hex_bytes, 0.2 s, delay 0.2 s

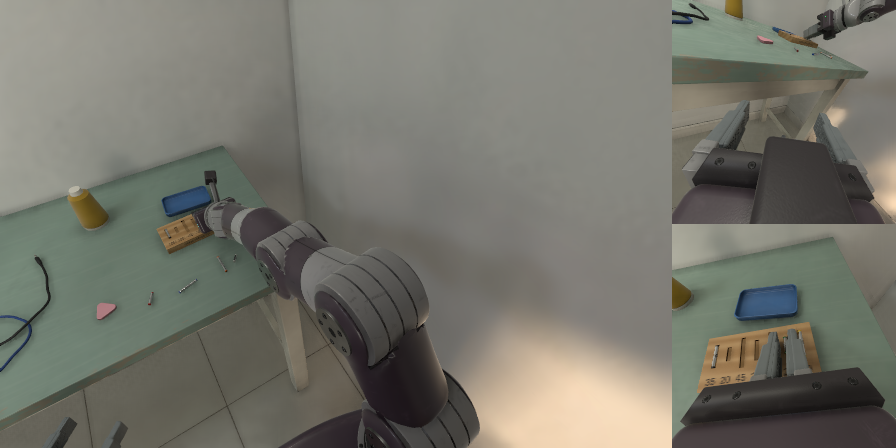R -319 641 650, -49 56 67, 81 0 58, 13. L -433 720 177, 11 13 98, 99 -12 -10, 94. Camera 1477, 0 73 69, 100 0 0

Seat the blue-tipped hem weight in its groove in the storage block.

7F178E7609817EF70CDD18028047FD800800800000
